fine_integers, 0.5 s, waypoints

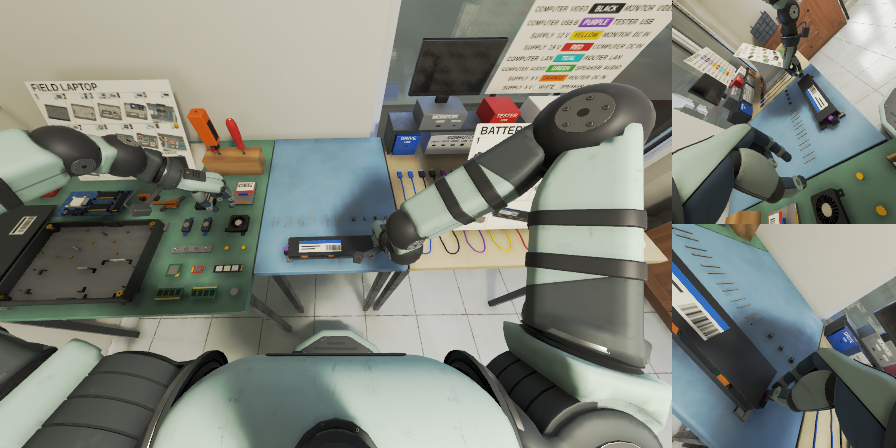R 409 -112 44, 1 1 -100, 100 3 1, 0, tips 13 37 104, 14 45 106, 6 37 59, -8 34 53. L 448 277 165, 0 -1 -100, -34 94 -1, 13, tips 13 -21 105, 12 -57 106, 5 -37 63, -8 -34 55. Base. Head 0 58. Camera 123 1 608, 53 0 -85, 0 -100 0
40935,-11175,4385,-21840,-22541,-165,0,1259,3656,10448,1370,4495,10555,563,3658,5935,-831,3369,5283,44802,27732,16453,5438,-30905,124,1304,1261,-2124,10475,1248,-5722,10577,547,-3654,6261,-824,-3406,5544,0,0,0,-13,10139

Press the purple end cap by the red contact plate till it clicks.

40940,-11204,3823,-21839,-22541,-168,29,1347,4302,10220,1459,3836,10293,564,3664,5599,-830,3468,5007,44804,27719,16456,5438,-30906,123,1296,1260,-2179,10479,1268,-5714,10556,544,-3649,6265,-822,-3406,5554,1,0,-1,-13,10137
